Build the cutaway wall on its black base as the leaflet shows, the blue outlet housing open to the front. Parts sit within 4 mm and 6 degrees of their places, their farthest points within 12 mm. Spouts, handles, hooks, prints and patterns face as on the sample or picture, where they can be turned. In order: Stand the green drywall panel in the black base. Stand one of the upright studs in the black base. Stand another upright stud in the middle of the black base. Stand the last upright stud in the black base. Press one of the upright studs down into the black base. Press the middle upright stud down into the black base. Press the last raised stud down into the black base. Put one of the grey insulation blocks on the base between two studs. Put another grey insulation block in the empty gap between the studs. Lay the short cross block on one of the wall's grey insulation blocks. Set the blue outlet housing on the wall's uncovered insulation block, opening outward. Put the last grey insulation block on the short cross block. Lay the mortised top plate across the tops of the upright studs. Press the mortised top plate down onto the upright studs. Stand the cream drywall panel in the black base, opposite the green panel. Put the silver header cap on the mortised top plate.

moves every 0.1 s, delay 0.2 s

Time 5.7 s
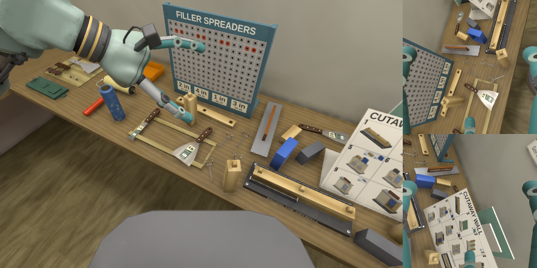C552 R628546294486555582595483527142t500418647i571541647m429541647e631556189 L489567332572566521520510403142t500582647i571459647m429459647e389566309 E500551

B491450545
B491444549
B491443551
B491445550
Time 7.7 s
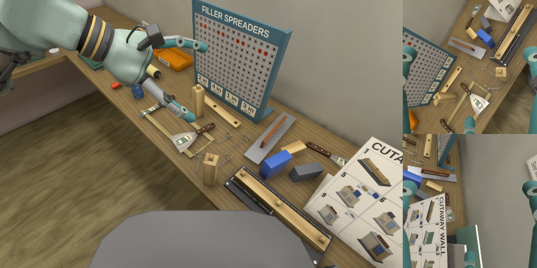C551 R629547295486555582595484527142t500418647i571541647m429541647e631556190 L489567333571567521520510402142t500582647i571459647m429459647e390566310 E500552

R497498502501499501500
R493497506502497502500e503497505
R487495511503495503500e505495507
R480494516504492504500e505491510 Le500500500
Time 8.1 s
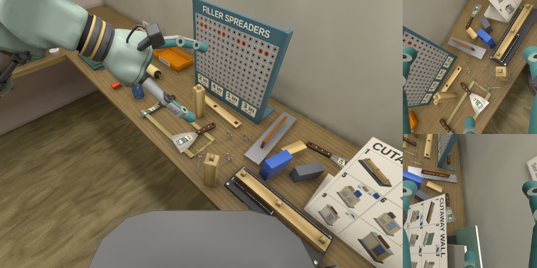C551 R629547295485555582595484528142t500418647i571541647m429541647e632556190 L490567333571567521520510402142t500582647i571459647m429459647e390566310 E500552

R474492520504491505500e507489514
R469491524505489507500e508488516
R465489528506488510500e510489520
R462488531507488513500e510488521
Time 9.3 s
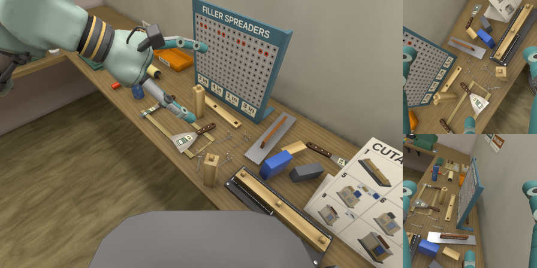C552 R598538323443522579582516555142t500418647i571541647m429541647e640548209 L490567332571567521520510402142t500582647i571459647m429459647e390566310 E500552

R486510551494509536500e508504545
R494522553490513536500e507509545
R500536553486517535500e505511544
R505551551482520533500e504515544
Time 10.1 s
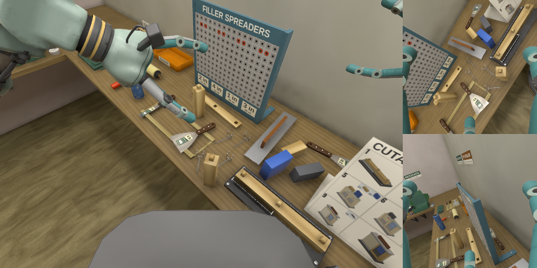C552 R593553355459501591558578525142t500418647i571541647m429541647e644550234 L490567332571567521520510402142t500582647i571459647m429459647e390566310 E500552

R502586513472520508500
R497576506474517501500
R493565501476513496500e494529530
R490554496478509492500e492529529
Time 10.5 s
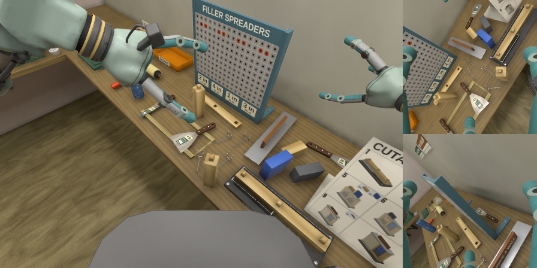C552 R596581363479524595545589488142t500418647i571541647m429541647e644558245 L490566332571567521520510402142t500582647i571459647m429459647e390566309 E500552

R488545493479504489500e491531526
R487537490481501487500e491529523
R487532488482497486500e491527520
R488527486483495486500e491524518
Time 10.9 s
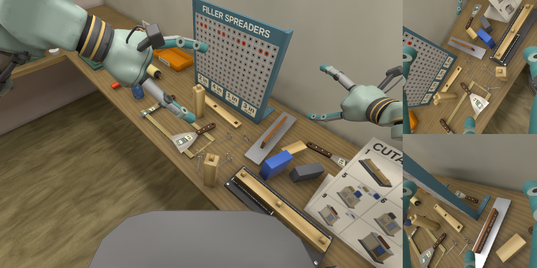C552 R594599362491547588549579463142t500418647i571541647m429541647e642566253 L490567332571567521520510402142t500582647i571459647m429459647e390566309 E500551

R489523486484493487500e491522516
R490519485486492488500e492521512
R491516486487492489500e493519511
R492513487489492490500e493517510
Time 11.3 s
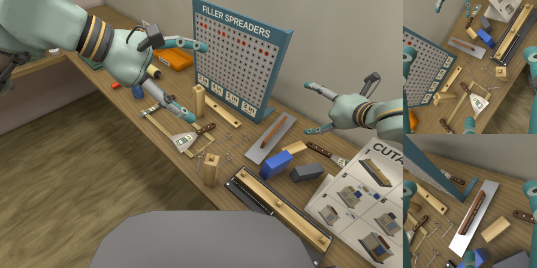C552 R590609358494563578562563453142t500418647i571541647m429541647e640574258 L490567332571567521520510402142t500582647i571459647m429459647e390566309 E500552

R493510489491492492500e494514508
R495507490493493494500e495511506
R496504492495495496500
hold
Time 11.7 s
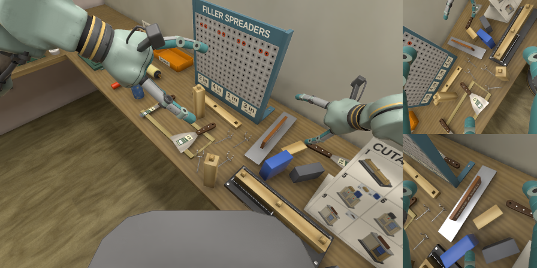C552 R588614354495572569572551452142t500418647i571541647m429541647e638579261 L490567332571567521520510402142t500582647i571459647m429459647e390566309 E500552

hold
hold
hold
hold
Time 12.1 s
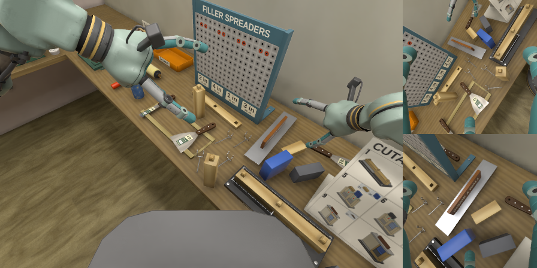C552 R588615353494574566574548453142t500418647i571541647m429541647e637580261 L490567332571567521520510402142t500582647i571459647m429459647e390566309 E500552

hold
R499497498
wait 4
R508498500499505500500t500507500i494496500m506496500
R517497501498510501500t500512500i490494500m510494500
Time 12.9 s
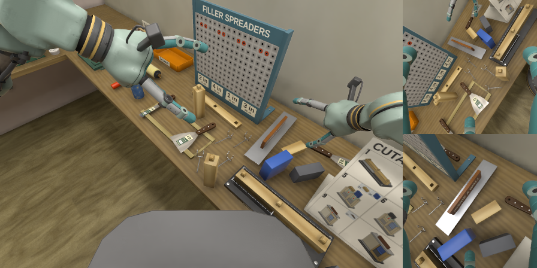C552 R587614353494574567574548453142t500418647i571541647m429541647e638580261 L490567332571567521520510402142t500582647i571459647m429459647e390566309 E500552

R529497502496516502500t500511500i490494500m510494500
R536496502495520502500t500509499i491495499m509495499
R542496502495523503500t500506500i491495500m509495500
R544495501495525503500t500505500i490495500m510495500
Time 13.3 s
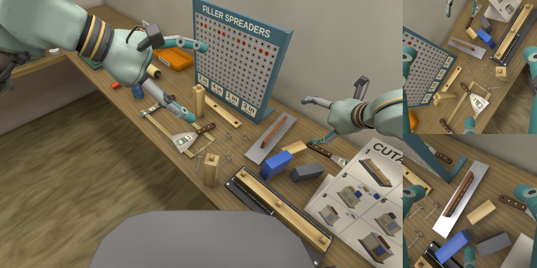C552 R593614353500576565568547444124t500430647i560535647m440535647e638579261 L490567332571567521520510402142t500582647i571459647m429459647e390566309 E500552

R544495501496526503500t500506500i490494500m510494500
R543495501496526503500t500507500i490494500m510494500
R543495501497526503500t500508500i490494500m510494500
R542495500497526503500t500508500i490494500m510494500
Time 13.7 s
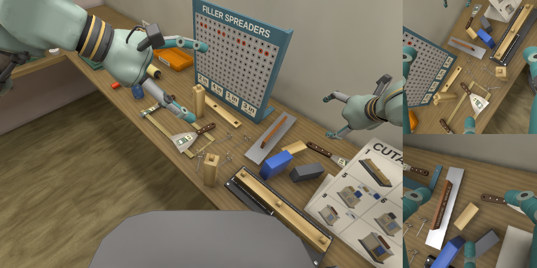C552 R607613354514580559550546426101t500437647i549528647m451528647e638576261 L490567332571567521520510402142t500582647i571459647m429459647e390566309 E500552

R542495499497526503500t500508500i490494500m510494500
R543495498497526502500t500508500i490494500m510494500
R545495495496525500500t500509500i489494500m511494500
R548496492495525499500t500511500i489494500m511494500
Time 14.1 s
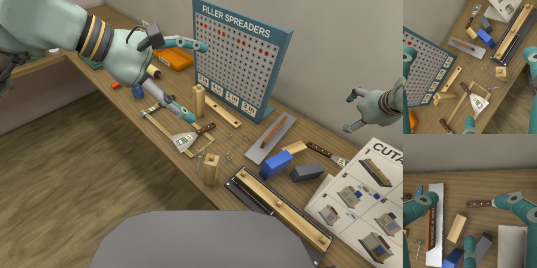C552 R621612354526582550526544414077t500447647i538522647m462522647e638575262 L490567332571567521520510402142t500582647i571459647m429459647e390566309 E500552

R552496486492523496500t500512500i490494500m510494500
R555497479489522494500t500512500i495497500m505497500
R556497473486520493500t500512500i496498500m504498500
R556497467484519493500t500506500
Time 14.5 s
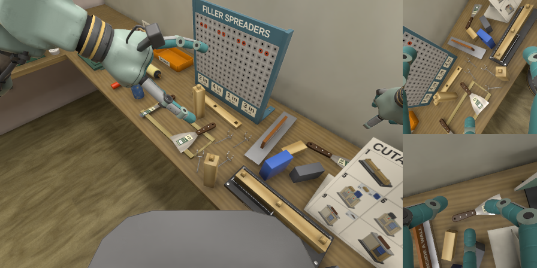C552 R637612351539585537503539408050t500460647i526515647m474515647e638573264 L490567332571567521520510402142t500582647i571459647m429459647e390566309 E500552

R554497464483519495500t500508497i487493495m513493495
R553498462483519496500t500503500i499500500m501500500
R551497461483520498500t500507498i493496497m507496497
R549497461484520499500t500513496i488493494m512493494
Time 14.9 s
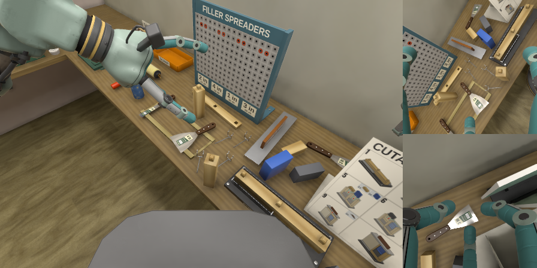C552 R654612341549586513485523404032t500471645i519511645m481511645e639571264 L490567332571567521520510402142t500582647i571459647m429459647e390566309 E500552

R547496461485521501500t500500501i502501500m498501500
R545496462487522501500t500497502i508504503m492504503
R544496464489524501500
R542496468492524501500
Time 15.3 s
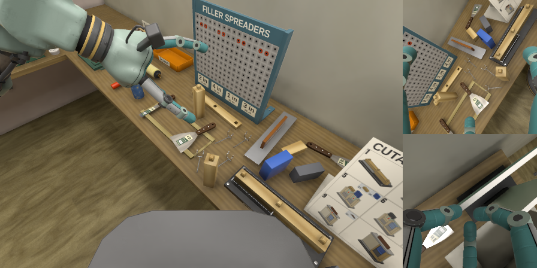C552 R670611328549586487464507407020t500478645i514508643m486508643e639569265 L490567332571567521520510402142t500582647i571459647m429459647e390566309 E500552

R539496471495524500500
R535496475498523498500
R528496479500520497500
R521496483500516497500
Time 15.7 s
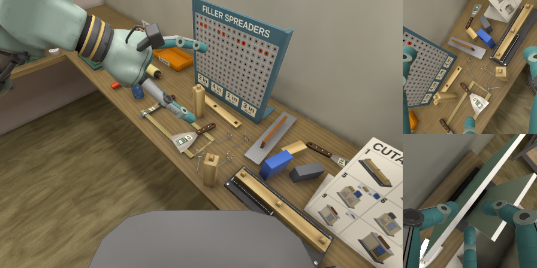C552 R683611318542585468442499419036t500474646i523513646m477513646e637568269 L489567332571567521520510402142t500582647i571459647m429459647e390566309 E500552

R513496488500510498500
hold
hold
hold
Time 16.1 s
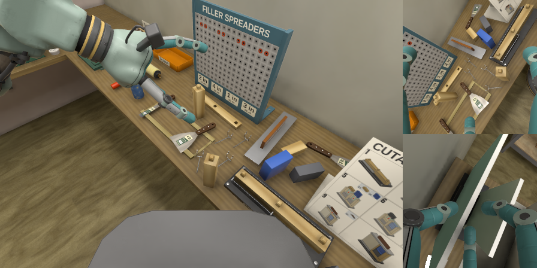C552 R690610313538584461429500430036t500474646i523513647m477513647e636568273 L489567332571567521520510402142t500582647i571459647m429459647e390566309 E500552

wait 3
R498498498
hold
hold
R500508493501501500500t500502499i497499499m503499499
R502517489t500506498i492496497m508496497
R505524486t500502500i497498499m503498499
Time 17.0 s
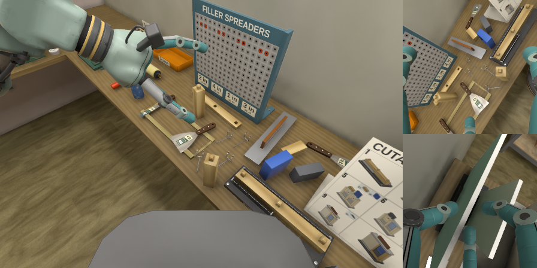C552 R691610313538584461428500430036t500474646i523513647m477513647e635567273 L489567332571567521520510402142t500582647i571459647m429459647e390566309 E500552

R507525486t500506498i493496497m507496497
R507522487t500498502i503502502m497502502
R507518489t500498501m496502502
R505515491
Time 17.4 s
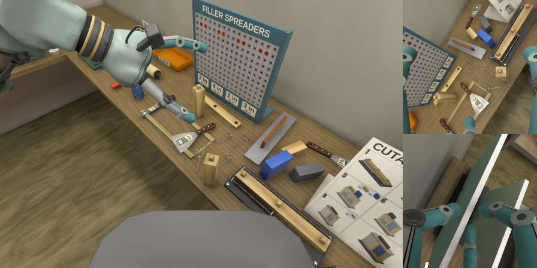C552 R692616310538584461428501431026t500478645i518510645m482510645e636569270 L489567332571567521520510402142t500582647i571459647m429459647e390566309 E500552

R505513492
R503509494
Ri501500500
hold
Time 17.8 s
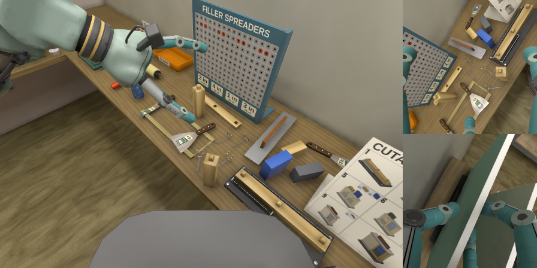C552 R694622307538584461428501431032t500476646i521512647m479512647e637571269 L489567332571567521520510402142t500582647i571459647m429459647e390566309 E500552

Rt500504500i496498500m504498500
R498498498i496497500m501500500
Rt500505500i496497500m499500500
Rt500505500i495497500m498501500
